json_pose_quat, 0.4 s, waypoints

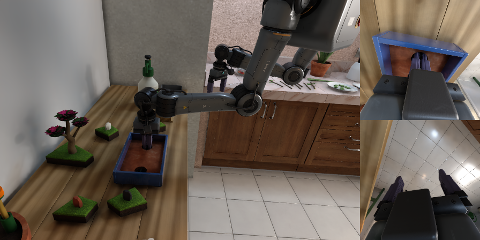R 389 51 966, 0 0 -100, 0 -100 0, 94. L 310 554 868, 0 0 -100, -69 -72 0, 7. Base. Camera -296 966 1397, 63 -61 -48, -67 -74 6
{"right": {"position": [0.389, 0.051, 0.966], "rotation": [0.000, -1.000, 0.000, 0.000], "gripper": 0.094}, "left": {"position": [0.310, 0.554, 0.868], "rotation": [0.002, 0.929, -0.371, 0.000], "gripper": 0.007}, "base": [0.000, 0.000, 0.000]}

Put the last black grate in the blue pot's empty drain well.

{"right": {"position": [0.390, 0.051, 0.967]}, "left": {"position": [0.310, 0.554, 0.874], "rotation": [0.002, 0.929, -0.371, 0.001], "gripper": 0.010}}
